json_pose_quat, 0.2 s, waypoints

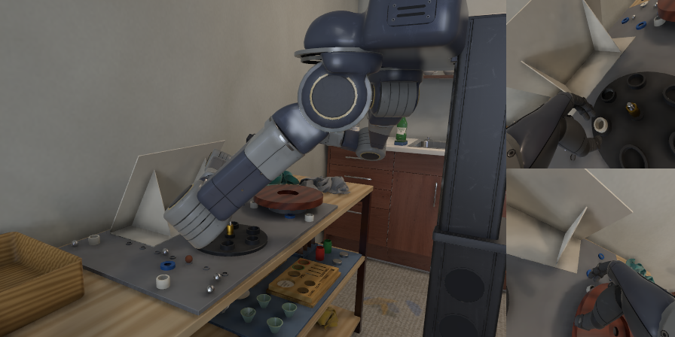R 560 -341 139, 0 0 -100, 94 -34 0, 74, tips 15 2 125, 23 91 125, 6 92 125, -10 40 66, -21 39 60. L 537 -25 69, 0 0 -100, -94 34 0, 37, tips 15 -21 124, 24 -72 125, 6 -73 125, -10 -41 60, -22 -40 54. Base. Camera -110 762 455, 51 -83 -20, -85 -52 1
{"right": {"position": [0.560, -0.341, 0.139], "rotation": [0.001, -0.819, -0.574, 0.001], "gripper": 0.074, "thumb": [0.015, 0.002, 0.125], "index": [0.023, 0.091, 0.125], "middle": [0.006, 0.092, 0.125], "ring": [-0.010, 0.040, 0.066], "little": [-0.021, 0.039, 0.060]}, "left": {"position": [0.537, -0.025, 0.069], "rotation": [0.000, 0.576, -0.818, 0.002], "gripper": 0.037, "thumb": [0.015, -0.021, 0.124], "index": [0.024, -0.072, 0.125], "middle": [0.006, -0.073, 0.125], "ring": [-0.010, -0.041, 0.060], "little": [-0.022, -0.040, 0.054]}, "base": [0.000, 0.000, 0.000]}

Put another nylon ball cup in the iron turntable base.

{"right": {"thumb": [0.015, 0.003, 0.125], "middle": [0.006, 0.091, 0.126], "little": [-0.020, 0.039, 0.060]}, "left": {"position": [0.522, 0.024, 0.076], "rotation": [0.001, 0.576, -0.818, 0.000], "gripper": 0.038, "thumb": [0.015, -0.020, 0.124], "index": [0.024, -0.073, 0.125], "ring": [-0.010, -0.041, 0.064], "little": [-0.021, -0.040, 0.057]}}
